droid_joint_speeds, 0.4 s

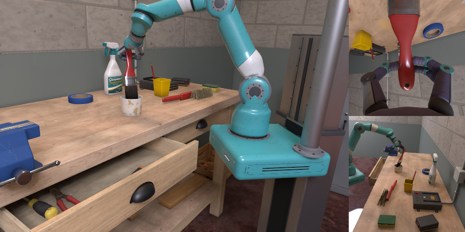R joints 23 21 86 -59 56 -32, 483 -306 1100, 25 -66 -70, 95 32 3, 22, tips 0 -20 108, 10 16 109, -10 18 108. Torso joints 529. Camera 478 843 1214, -16 -94 -30, -99 16 4

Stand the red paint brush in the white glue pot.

[0.18, 0.24, -0.17, 0.50, -0.05, -0.40, 0.93, 0.000, 0.000, 0.000, 0.000, 0.000, 0.000, 0.000, 0.000, 0.000, 0.000]
